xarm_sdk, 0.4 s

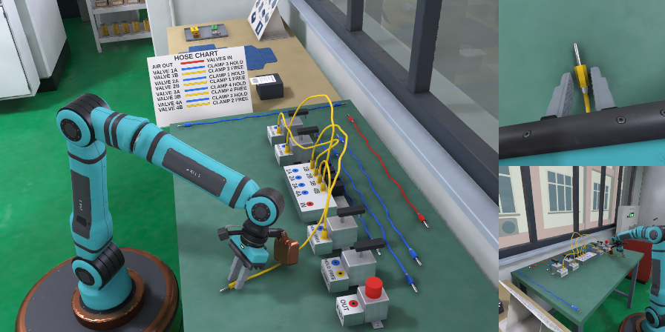R 647 -143 19, -29 -35 -89, -77 64 0, 25. Base. Camera 1058 -992 1001, -32 77 -55, 94 34 -7
arm.set_servo_cartesian([646.9, -142.7, 18.6, 179.9, -27.3, -129.7])
arm.set_gripper_position(191)
base.move(0.0, 0.0, 0.0)

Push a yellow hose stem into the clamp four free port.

arm.set_servo_cartesian([646.8, -142.4, 16.3, 179.9, -27.3, -129.7])
base.move(0.0, -0.1, 0.0)
